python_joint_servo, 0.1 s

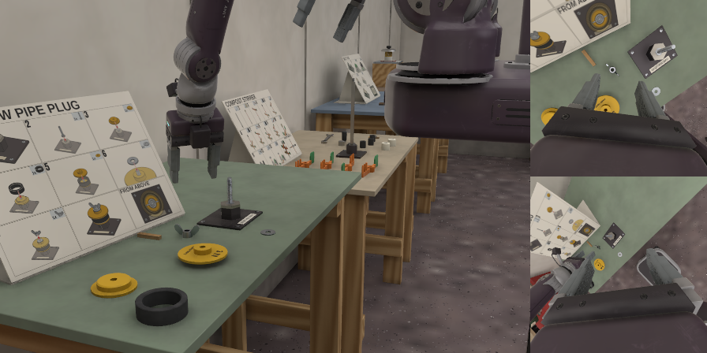R joints -4 -18 5 144 0 23 -136, 333 -168 397, 43 3 -90, -57 -76 -30, 94. L joints -11 47 17 95 66 13 81, 510 56 136, 23 -26 -94, -72 -69 2, 63. Torso joints 865. Base. Camera -20 970 395, 37 -89 -25, -92 -38 -1
right.servo_j([-0.075, -0.315, 0.096, 2.515, 0.004, 0.397, -2.378])
right.gripper.move(0.094)
left.servo_j([-0.188, 0.825, 0.289, 1.652, 1.152, 0.232, 1.416])
left.gripper.move(0.063)
torso.move(0.865)
base.move(0.000, 0.000, 0.000)

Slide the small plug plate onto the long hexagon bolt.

right.servo_j([-0.077, -0.319, 0.103, 2.511, -0.003, 0.398, -2.370])
left.servo_j([-0.056, 0.811, 0.356, 1.627, 1.250, 0.252, 1.222])
